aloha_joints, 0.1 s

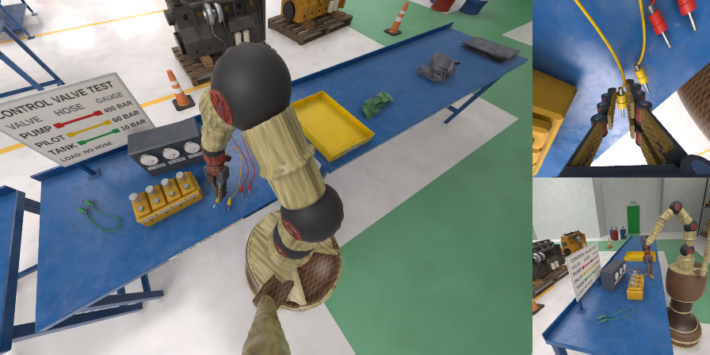R joints 5 0 32 117 22 39 -132, 409 32 68, -9 25 -97, -95 -32 0, 15. Torso joints 198. Base. Camera 20 142 823, 33 -37 -87, -74 -67 0
[0.093, -0.003, 0.563, 2.042, 0.387, 0.685, -2.308, 0.11, 0.198, 0.000, 0.000, 0.000]

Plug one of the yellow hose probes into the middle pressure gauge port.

[0.092, -0.010, 0.552, 2.042, 0.377, 0.708, -2.296, 0.00, 0.198, 0.000, 0.000, 0.000]
